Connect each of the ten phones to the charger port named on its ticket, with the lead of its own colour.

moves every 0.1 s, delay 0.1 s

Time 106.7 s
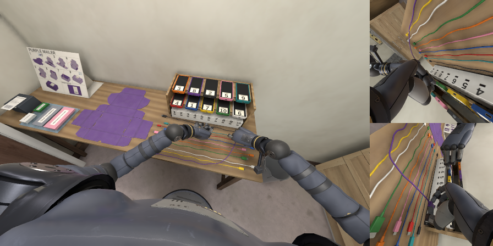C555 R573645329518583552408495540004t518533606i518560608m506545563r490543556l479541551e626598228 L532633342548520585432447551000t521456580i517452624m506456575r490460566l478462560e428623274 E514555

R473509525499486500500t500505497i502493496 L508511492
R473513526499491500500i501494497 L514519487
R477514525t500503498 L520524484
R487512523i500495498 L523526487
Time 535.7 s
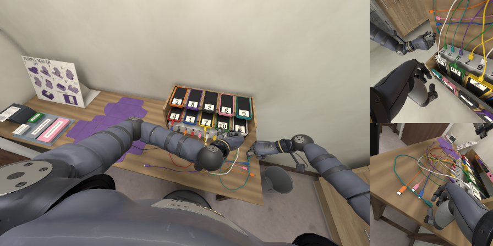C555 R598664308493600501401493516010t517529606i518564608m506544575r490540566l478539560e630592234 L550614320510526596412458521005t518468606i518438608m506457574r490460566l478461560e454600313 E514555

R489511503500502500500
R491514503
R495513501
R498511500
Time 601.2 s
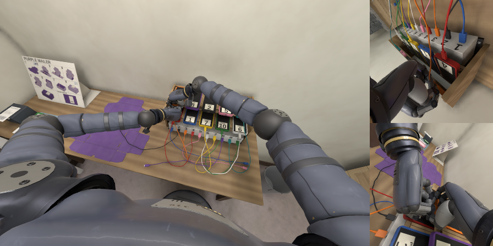C555 R489630367490599503405489530001t516535607i518557610m506545563r490543556l478542551e569574301 L490628367510527596412458521000t519459603i520450605m507455563r490457556l478458551e394580299 E514555

R501501499
hold
hold
hold
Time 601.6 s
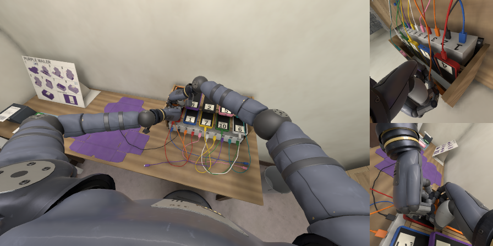C555 R489630367490599503405489530001t516535607i518557610m506545563r490543556l478542551e569574301 L490628367510527596412458521000t519459603i520450605m507455563r490457556l478458551e394580299 E514555

hold
hold
hold
hold
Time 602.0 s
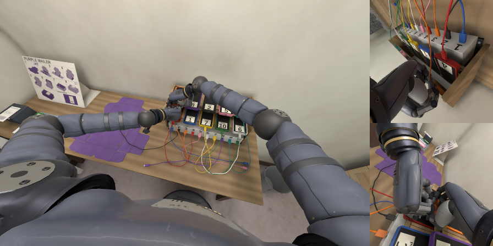C555 R490630367490599503405489530001t516535607i518557610m506545563r490543556l478542551e569574301 L490628367510527596412458521000t519459603i520450605m507455563r490457556l478458551e394580299 E514555

hold
hold
hold
hold
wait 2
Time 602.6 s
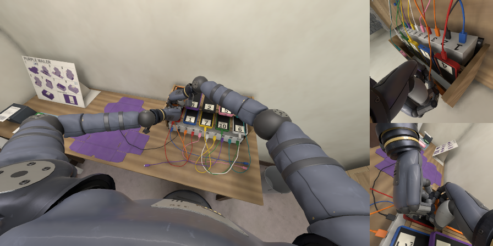C555 R490630367490599503405489530001t516535607i518557610m506545563r490543556l478542551e569574301 L490628367510527596412458521000t519459603i520450605m507455563r490457556l478458551e394580299 E514555

hold
Rt505521487
hold
hold
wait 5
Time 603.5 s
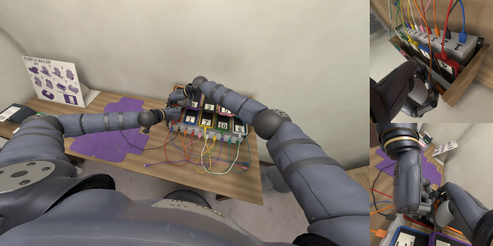C555 R490630367490599503405489530001t517535607i518557610m506545563r490543556l478542551e569574301 L490628367510527596412458521000t519459603i520450605m507455563r490457556l478458551e394580299 E514555

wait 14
L498499510
R501501500 L498500511
L498500512
L498500514
R501502501 L498500515
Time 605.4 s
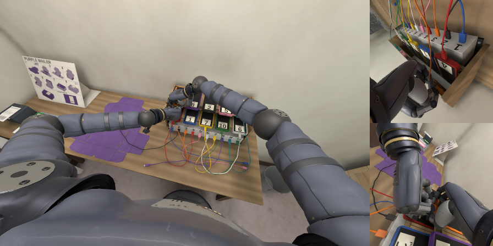C555 R490630367490599503405489530001t517535607i518557610m506545563r490543556l478542551e569574302 L490628367511527596412458521000t519459603i520450605m507455563r490457556l478458551e394580300 E514555

L498500516
hold
Li503516491
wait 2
L497500517
R502502501 L497500519
L496500520
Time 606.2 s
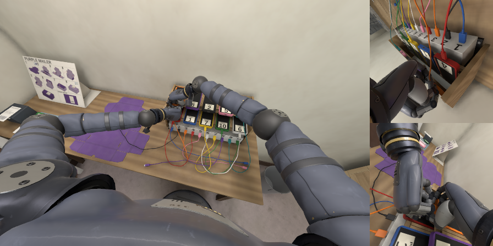C555 R490630368490599504405489530001t517535607i518557610m506545563r490543556l478542551e568574302 L490628367511527596412458522000t519459603i520450604m507455563r490457556l478458551e395580300 E514555

L496500521
hold
L496500521
hold
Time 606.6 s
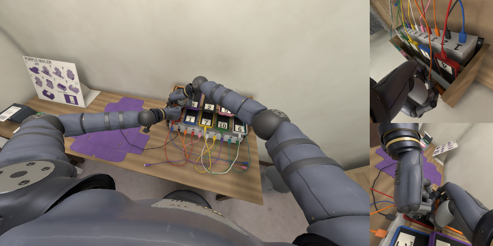C555 R490630368490599504405489530001t517535607i518557610m506545563r490543556l478542551e568574302 L490628368511527596412459522000t519459602i520449604m507455563r490457556l478458551e395580301 E514555

hold
R501501501 L496499515t501488494i502513494m500500501r500500501
L496499508t499500502i500498501m500501505r500501502l500500501
R501501501 L497500502t497517504i497480503m500501509r500502505l500501504
R501500500 L498499496t497524504i496474503m499499507r500502509l501502505
L499499494t496525504i496474502m499500506l500501504
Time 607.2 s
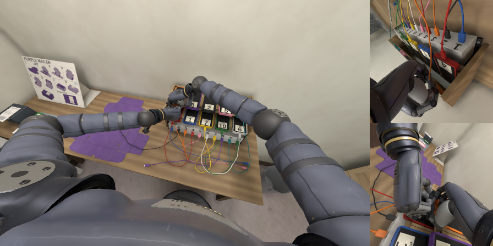C555 R489630367490599503405489530001t517535607i519557610m506545563r490543556l478542551e568574301 L489628366510526596412458521000t518461603i520444605m507456568r490458558l478459553e394580299 E514555

L500499495t498515500i497485500
Lt500504500i499497500l500500502
Li500503501
Lt501498500
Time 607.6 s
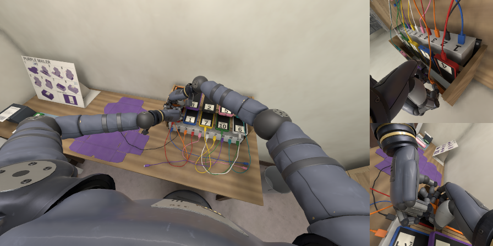C555 R489630366490599503405489530001t518535607i519557610m506545563r490543556l478542551e569574301 L489628365510526596412458520033t515485607i516419607m506456574r490459565l478460557e393580298 E514555

Li500502500
Ll501501501
hold
L500499498
R500499499
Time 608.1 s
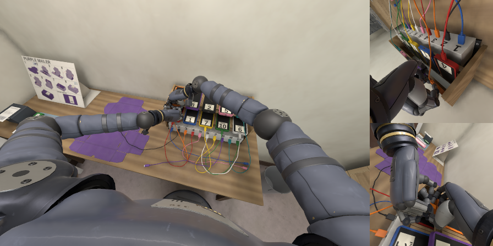C555 R489630366490599503405489530001t518535607i519557610m506545563r490543556l478542551e569574301 L489628365510526596412458521029t516483607i516423608m506456574r490459566l479461559e393580297 E514555

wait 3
Rt502511494i502488492
Rt499500500i500499500
Rt500498500i500501500
Rt500497500i500503500
Rt501496499i500504499
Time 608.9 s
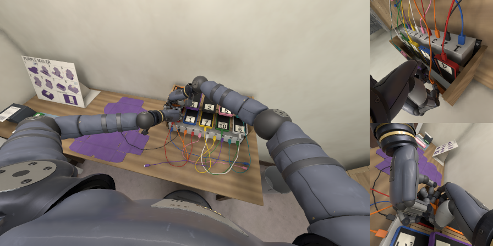C555 R489630366490599503405489530003t517533608i518558610m506545563r490543556l478542551e569574301 L489628364510526596412458521029t516483607i516423607m506456574r490459566l479461559e393580297 E514555

Rt500493500i499509499m500499503r500499502l500499501
Rt500495500i499508499m500499506r500500504l501498505
Rt500498500i499505499m500500506r500499504l501499503
Rt500500499i500501499m500500506r500497504l501499505
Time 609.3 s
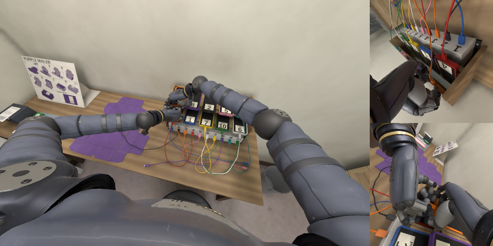C555 R489630366490599503405489530013t518527607i518566609m506544566r490543558l478541553e569574301 L489628364510526596412458521029t516483607i516423607m506456574r490459566l479461559e393580297 E514555

Rm500499505r500497504l500500503
Rm500499504r500499505 L500499498
Rl500500502 L499499495
Rr500500502 L497498491
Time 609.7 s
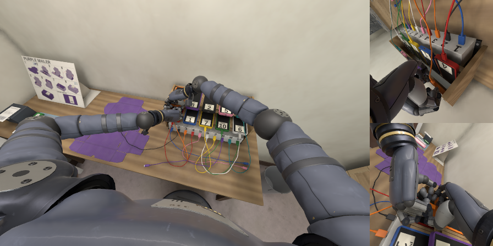C555 R489630366490599503405489530013t518527606i518567608m506544573r490540563l478540557e569574301 L489628364510526596412458521029t516483607i516423607m506456574r490459566l479461559e393580297 E514555

Rr500500501 L496497487
R500498499 L495496486
R500495499l501499501 L495496488
R500492499 L497498491
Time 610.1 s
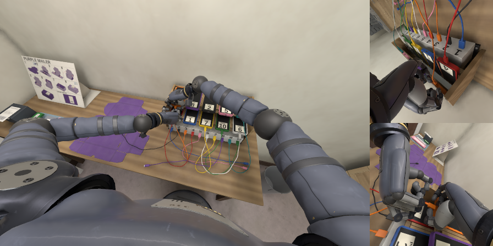C555 R489630366490599503405489530013t518527606i518567608m506543574r490540566l478540559e569574301 L488627360510526596412458521029t516483607i516423607m506456574r490459566l479461559e390579295 E514555

R501490499
R504487497
R509483495
R511481494
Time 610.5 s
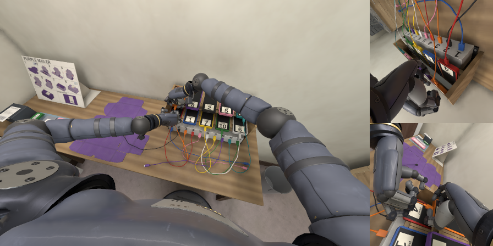C555 R490626366490599503405489530013t518527606i518567608m506543574r490540566l479539559e571572301 L486626357510526596412458521029t516483607i516423607m506456574r490459566l479461559e389578294 E514555

R510483494e516489500
R506489495
hold
hold
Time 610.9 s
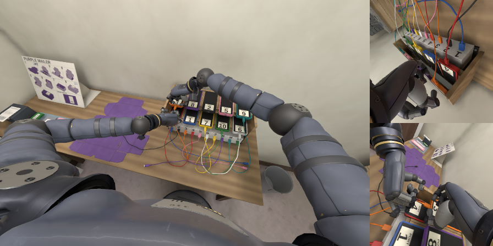C555 R494619363490599503405489530013t518527606i518567608m506543574r490540566l479539559e578568301 L486626357510526596412458521029t516483607i516423607m506456574r490459566l479461559e389578294 E514555

R500500500
hold
R504498498t500505500i500495500 L497497496t501491499i501508500
R511495494 L490494491t502487499i502512500
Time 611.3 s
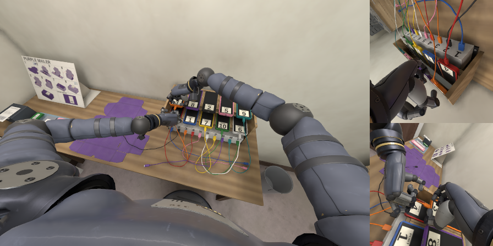C555 R494619363490599503405489530013t518527606i518567608m506543574r490540566l479539559e578568301 L487626357510526596412458521029t516483607i516423607m506456574r490459566l479461559e389578293 E514555

R521492488i500495500 L488490484i501512500
R531488481i501495500 L493485475i501505500
R539487477t500501500i501495500e545492484 L510485471i500504500
R543489473t500502500i501495500e547492480 L531488473t500499500i500501500
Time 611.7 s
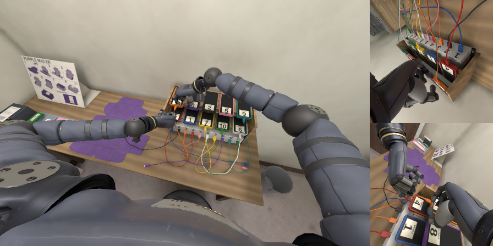C555 R502615358490599503405489530005t518532606i518561608m506543574r490540566l479539559e589567298 L483622350510526596412458521010t518471606i518435608m506457574r490459566l479461559e385575289 E514555

R543494471499499500500t500503500i500497500e545496476 L545492475t499501499i501507498m500500499r500500499e531528524
R543499470499498500500t500503500e542500473 L550493476t499500500i500502500m500500501r500501500
R542501469499497500500t500503500e540500470 L549492476t500496498i501505498m501500500
R542501468t500500499i500498499 L548492475t502487495i502510495m500500498r500500497l500500498
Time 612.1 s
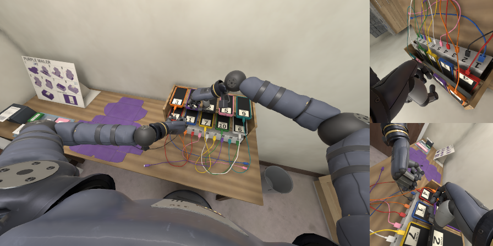C555 R520612347490599503405489529000t518535607i519556608m506543574r490540566l479539559e608565288 L499618340510526596412458521007t517470606i518439607m506457573r490460565l479461559e395584297 E514555

R541500468500498500500t500505496i501493496m500500498r500500498l500500498 L546492475t500499501i499498501m500500501r500500501l500500501
R541500468500498500500t500500499i500498499m500500501r500501500l501500500 L544493477i499495503r500500501l500500501
R542501468499497500500t501505498i501496498m500500499r500500498l500500499 L537495481499500500500
R542502469t500500502i499504502m500500501r500500501l500500501e528497460 L527496486
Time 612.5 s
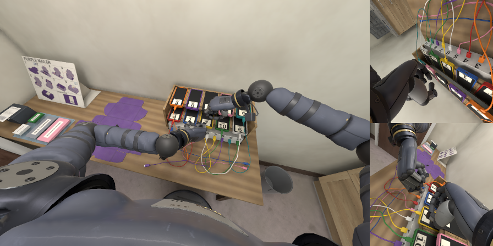C555 R538613334489599504404489526000t518538604i519552606m506543573r490540565l479539558e624565274 L519615330510526596412458520002t518466606i518440607m506457574r490460566l479461559e417598305 E514555

R542504470499498499500e525494460 L515497492
R542505471e522494459 L506498497
R542508471499499499500e519496458
R543511472499499499500e516496458
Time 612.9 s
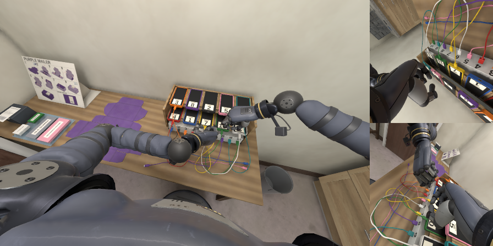C555 R554614322490599503403490524000t518538606i519556608m507543574r490540566l479539559e635563256 L526614326510527596412458521005t517468607i518438608m506457575r490460566l478461559e427602306 E514555

R544513474e513494459
R543515475
R543516476499500499500
R543516476499500498500
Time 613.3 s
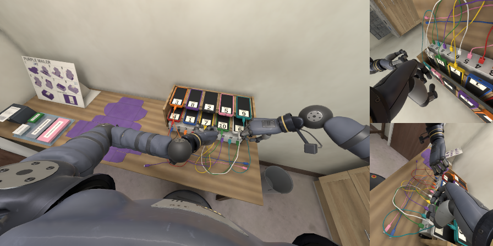C555 R575619309491600502403490523000t518538606i519556608m507543574r490540566l479539559e641561238 L527614326510527596412458521005t517468607i518438608m506457575r490460566l478461559e427602306 E514555

R542519477
R539524478500500499500
R532531481
R522539485500500499500
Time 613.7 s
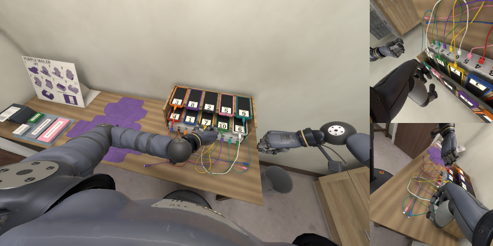C555 R592628300492600502403492523000t518538606i519556608m507543574r490540566l479539559e643559225 L527614326510527596412458521005t517468607i518438608m506457575r490460566l478461559e427602306 E514555

R513546490
R506548493
R501546495e497515512
R499541497
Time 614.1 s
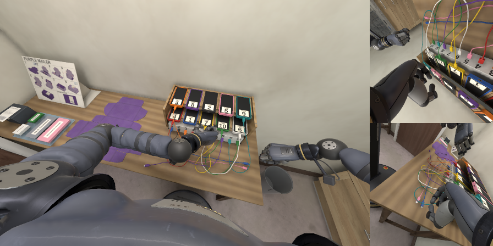C555 R599646295493600502403493523000t518538606i519556608m507543574r490540566l479539559e642563224 L527614326510527596412458521005t517468607i518438608m506457575r490460566l478461559e427602306 E514555

R498533500
R497525500
R498515500
R499506500
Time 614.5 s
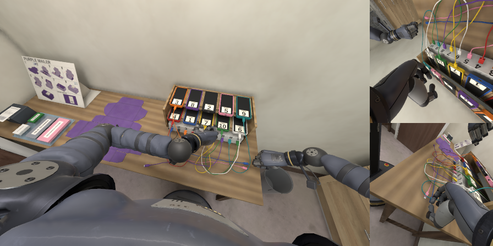C555 R599661294493600502403493523000t518538606i519556608m507543574r490540566l479539559e640569229 L527614326510527596412458521005t517468607i518438608m506457575r490460566l478461559e427602306 E514555

hold
hold
R500500500
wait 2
L499500500
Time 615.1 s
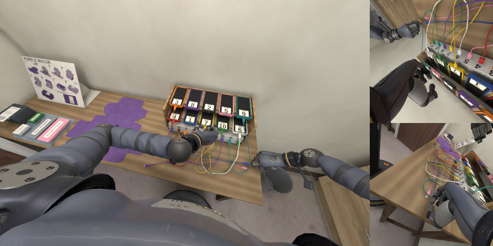C555 R598663294493600502403493523000t518538606i519556608m507543574r490540566l479539559e640570229 L527614326510527596412458521005t517468607i518438608m506457575r490460566l478461559e427602306 E514555

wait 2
L500500500
hold
R502503501
R506508502
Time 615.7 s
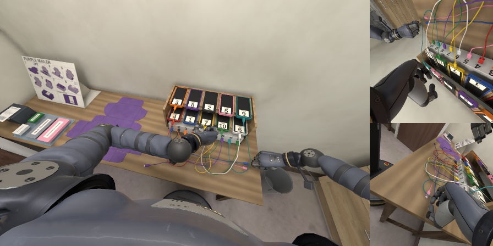C555 R598663294493600502403493523000t518538606i519556608m507543574r490540566l479539559e640570229 L526614326510527596412458521005t517468607i518438608m506457575r490460566l478461559e427602306 E514555

R508513502499499500500
R506516502
R500516503
R495512503
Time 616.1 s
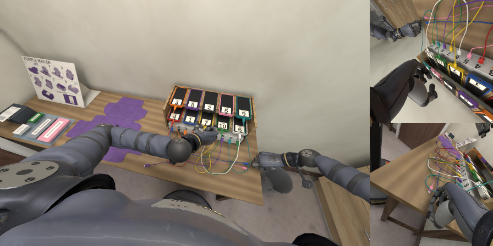C555 R601668295493600501403493522000t518538606i519556608m507543574r490540566l479539559e639573231 L526614326510527596412458521005t517468607i518438608m506457575r490460566l478461559e427602306 E514555

R490507503
R487503502
R485501503
R486500503
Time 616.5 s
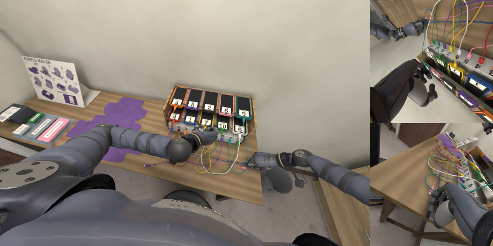C555 R597671296493600501403493522000t518538606i519556608m507543574r490540566l479539559e638576234 L526614326510527596412458521005t517468607i518438608m506457575r490460566l478461559e427602306 E514555

R486500504
R487500504e499499506
R487500503
R487500503
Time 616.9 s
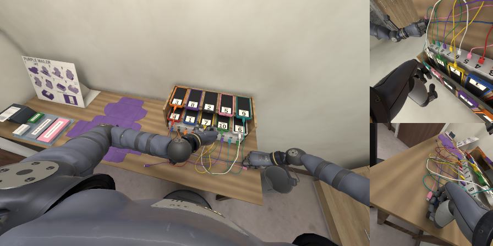C555 R591671298493600501403493522000t518538606i519556608m507543574r490540566l479539559e637577236 L526614326510527596412458521005t517468607i518438608m506457575r490460566l478461559e427602306 E514555

R489500504
R495500508
R500500511
R502500512
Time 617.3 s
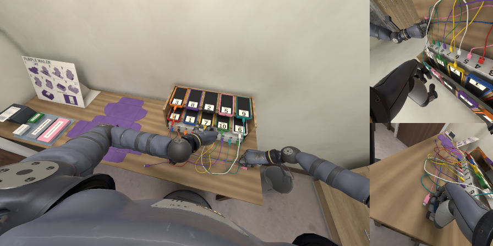C555 R588672300493600501403493522000t518538606i519556608m507543574r490540566l479539559e636578238 L526614326510527596412458521005t517468607i518438608m506457575r490460566l478461559e427602306 E514555

R503499511
R505498508
R508497503
R513495496
